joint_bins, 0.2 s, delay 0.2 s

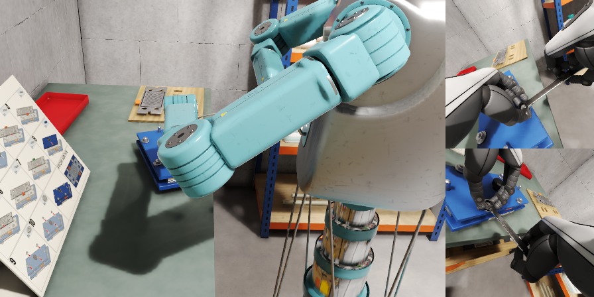R joints 65 14 -109 119 29 -112 140, 321 -64 56, 0 0 -100, 86 -51 0, 0, tips 18 40 106, 19 50 107, 7 45 63. L joints 56 34 -81 102 62 -40 17, 406 8 74, -19 -23 -95, -61 79 -7, 15, tips 15 -31 124, 24 -61 126, 6 -62 126. Torso joints 376. Base. Camera 52 929 635, 26 -84 -49, -95 -32 5

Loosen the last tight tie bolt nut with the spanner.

128 129 127 126 126 131 126 0 128 128 128 128 128 128 128 128 128 126 127 129 130 118 126 134 34 128 128 128 128 128 128 128 128 128 128 128 128 128
